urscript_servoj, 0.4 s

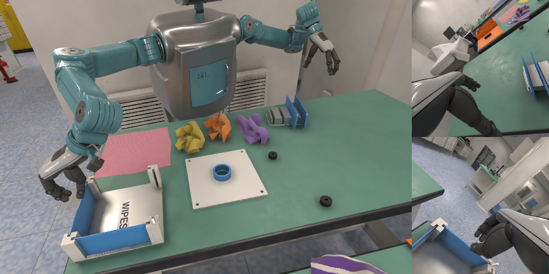R joints 122 63 -117 70 -115 105 -63, 492 -620 118, -6 -7 -100, -43 -90 9, 14, tips 15 32 125, 21 62 125, 4 61 125. L joints 39 65 1 135 65 -99 40, 452 342 159, 0 0 -100, -100 0 0, 96, tips 15 12 123, 21 -106 124, 4 -106 125. Torso joints 195. Base. Camera 975 -535 503, -70 42 -57, 56 83 -8
servoj([2.1310, 1.1062, -2.0431, 1.2252, -2.0065, 1.8344, -1.1018]) # right
rq_move(217) # right
set_thumb([0.015, 0.032, 0.125]) # right
set_index([0.021, 0.062, 0.125]) # right
set_middle([0.004, 0.061, 0.125]) # right
servoj([0.6834, 1.1403, 0.0138, 2.3485, 1.1317, -1.7288, 0.6967]) # left
rq_move(0) # left
set_thumb([0.015, 0.012, 0.123]) # left
set_index([0.021, -0.106, 0.124]) # left
set_middle([0.004, -0.106, 0.125]) # left
set_torso([0.195])
set_base([0.000, 0.000, 0.0000])

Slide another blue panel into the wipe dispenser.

servoj([2.2109, 1.1540, -2.0161, 1.4345, -2.0186, 1.9261, -1.0896]) # right
set_thumb([0.015, 0.032, 0.124]) # right
set_middle([0.003, 0.061, 0.125]) # right
servoj([0.6825, 1.1404, 0.0145, 2.3482, 1.1317, -1.7283, 0.6962]) # left
set_base([0.000, 0.000, -0.0001])
